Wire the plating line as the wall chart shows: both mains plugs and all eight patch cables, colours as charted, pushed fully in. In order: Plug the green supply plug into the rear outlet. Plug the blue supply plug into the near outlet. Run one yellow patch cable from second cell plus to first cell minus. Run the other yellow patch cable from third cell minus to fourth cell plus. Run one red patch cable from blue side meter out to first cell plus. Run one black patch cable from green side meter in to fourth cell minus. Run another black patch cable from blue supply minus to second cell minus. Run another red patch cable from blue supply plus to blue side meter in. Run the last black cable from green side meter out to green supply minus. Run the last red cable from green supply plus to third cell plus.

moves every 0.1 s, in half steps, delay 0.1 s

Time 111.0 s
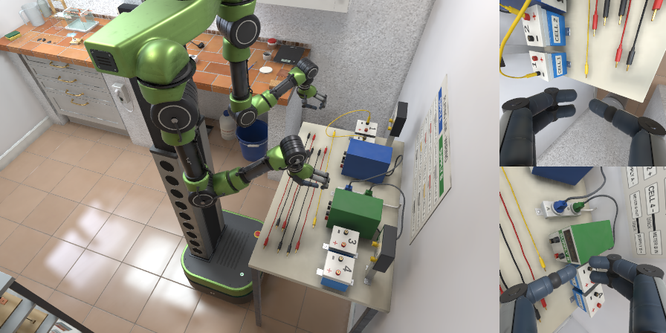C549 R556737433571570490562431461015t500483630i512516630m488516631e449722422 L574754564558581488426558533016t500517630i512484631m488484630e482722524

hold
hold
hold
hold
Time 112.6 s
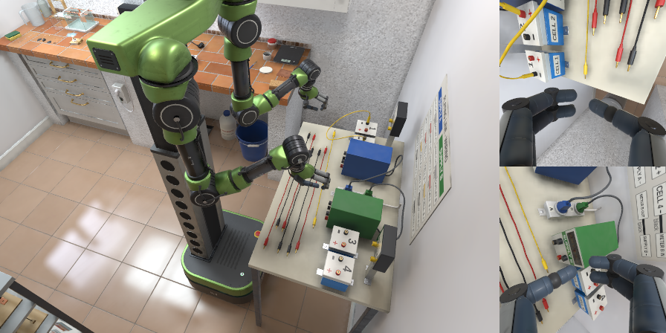C549 R556740435569572490564433462015t500483630i512516630m488516631e450722423 L575756564556582488424556533016t500517630i512484631m488484630e484722525

R518608561497494533500 L555584482503498525500
R516612565498494536500 L558588480505498526500
R514612566498494536500 L558586480504498528500
R509604562497494538500 L555576477504498528500
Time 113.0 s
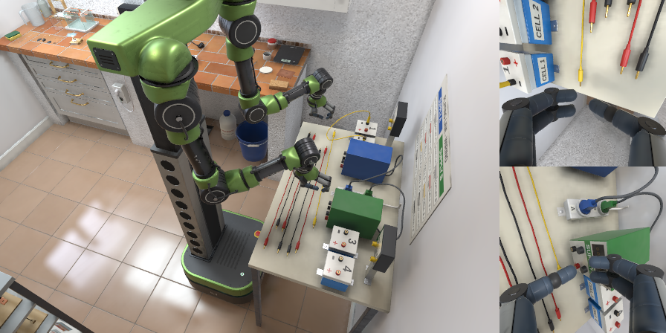C549 R559760445554584490577446465015t500483630i512516630m488516631e462721426 L585771561543590490416544533016t500517630i512484631m488484630e497721530

R506592559497492538500 L549566475503496529500
R503570546497494533500 L540550475503496529500
R501548535497494529500 L531538478503496529500
R499526519499496519500 L519526484503498523500
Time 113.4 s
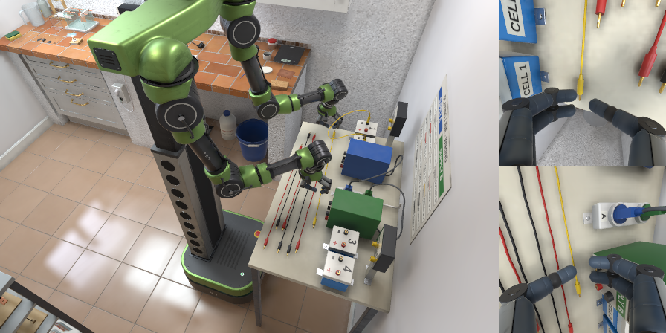C549 R560774454537592490587462469015t500483630i512516630m488516631e473718430 L593782557528596492410529532016t500517630i512484631m488484630e512718533

L511520489504498517500
R497502503500498504500 L503512493503500510500
L500506496
L499502497501500503500
